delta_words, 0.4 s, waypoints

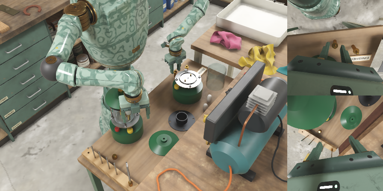R -92 962 807, 0 100 1, 99 0 17, 85. L 105 1158 1308, 1 100 0, 86 -1 51, 34. Base. Camera 1209, -5 72 69, 100 6 0

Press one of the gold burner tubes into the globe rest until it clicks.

R right 0 tipaway 0 L right 0 close 34 B500500500
